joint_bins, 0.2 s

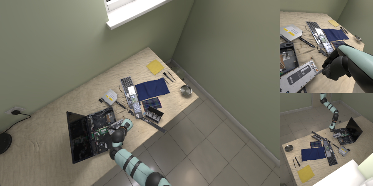R joints -23 2 76 59 -57 40, 396 7 873, 9 20 -98, 34 -92 -16, 0, tips 15 38 124, 21 54 125, 5 51 124, -12 43 55, -28 40 51. Torso joints 596. Base. Camera 246 -34 1777, 30 -22 -93, -59 -81 0

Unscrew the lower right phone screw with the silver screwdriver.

128 128 125 124 129 132 0 128 128 128 128 128 128 128 128 128 128 128 128 128 128 128 128 128 128 128
